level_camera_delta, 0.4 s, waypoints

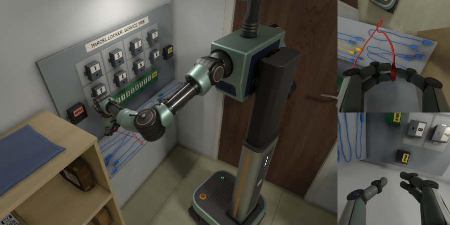R 204 762 1480, -73 14 67, -28 -96 -11, 26, tips 0 -22 145, 12 21 147, -12 21 147. L -333 845 920, -2 98 21, -40 18 -90, 5, tips 0 11 130, 12 -12 129, -12 -12 131. Base. Camera 1849, -3 62 78, 100 5 0

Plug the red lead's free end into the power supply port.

R500500500500500500501t500500500i500500500m500500500 L391435483487520519495t500480484i500515491m500518489 B500500500
